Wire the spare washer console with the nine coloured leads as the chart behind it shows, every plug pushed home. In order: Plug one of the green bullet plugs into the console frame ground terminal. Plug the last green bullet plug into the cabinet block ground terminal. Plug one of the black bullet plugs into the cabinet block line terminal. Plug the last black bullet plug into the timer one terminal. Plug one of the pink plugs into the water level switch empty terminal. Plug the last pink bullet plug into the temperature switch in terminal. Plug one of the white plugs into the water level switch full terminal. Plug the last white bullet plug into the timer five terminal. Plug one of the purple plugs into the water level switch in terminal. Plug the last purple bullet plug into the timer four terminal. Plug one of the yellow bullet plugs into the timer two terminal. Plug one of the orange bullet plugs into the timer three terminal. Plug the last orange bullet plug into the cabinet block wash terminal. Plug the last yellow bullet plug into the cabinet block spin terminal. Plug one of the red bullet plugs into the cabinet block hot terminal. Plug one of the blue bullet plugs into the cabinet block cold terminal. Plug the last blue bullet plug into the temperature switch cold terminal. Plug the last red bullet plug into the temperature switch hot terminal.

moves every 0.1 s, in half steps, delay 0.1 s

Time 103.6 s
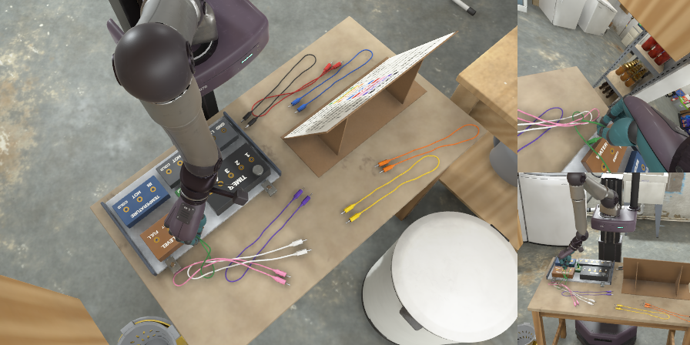C567 R450756321499600500452500412000t514545624i519553626m506545563r489543556l478542551e460618342

R504432498500510500500e512434560
R517438504500522500500
R530454514500536500500
R538474522500544500500
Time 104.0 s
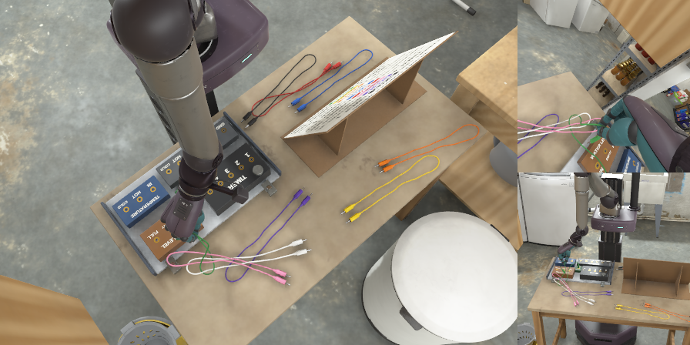C567 R451746321499600500446500416000t514545624i519553626m506545563r489543556l478542551e462608350

R540486526500548500500
R539494528500550500500
R536498525500550500500
R535502527500550500500
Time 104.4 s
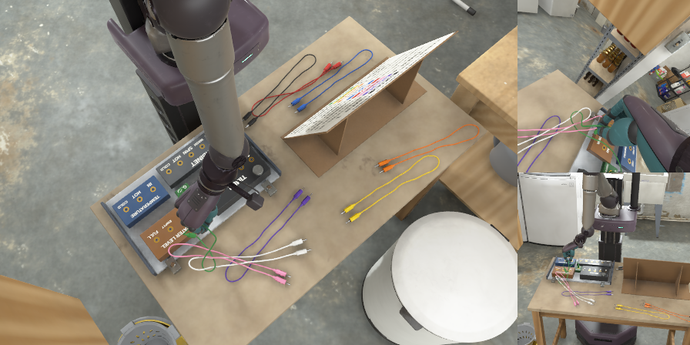C567 R458743324499600500425499434000t514545624i519553626m506545563r489543556l478542551e472605356

R533502526500550500500
R533502526503550500500
R531500525503550500500
R530500524503550500500
